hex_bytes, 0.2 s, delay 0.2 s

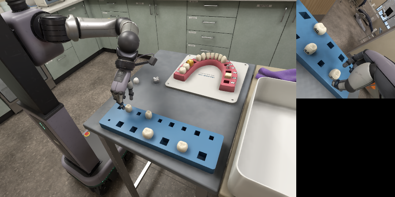R -128 406 439, 0 100 0, -48 0 -88, 23, tips 13 14 105, 13 64 106, 5 36 62, -9 34 55. Base. Camera 477, -9 67 74, 99 13 0

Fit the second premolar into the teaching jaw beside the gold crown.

805802818800800800B58800800800800800800800800800800800800800800800
